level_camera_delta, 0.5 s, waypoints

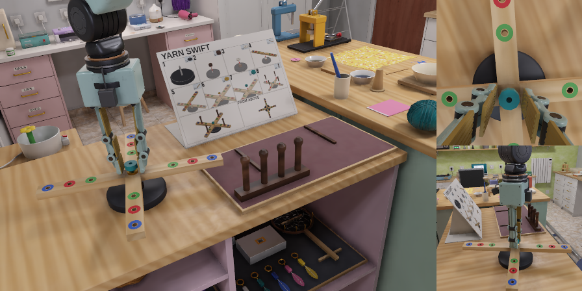R -250 457 768, 0 100 0, 100 0 1, 42. Camera 555, -4 49 87, 100 8 0

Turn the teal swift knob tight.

R500500500500406499500
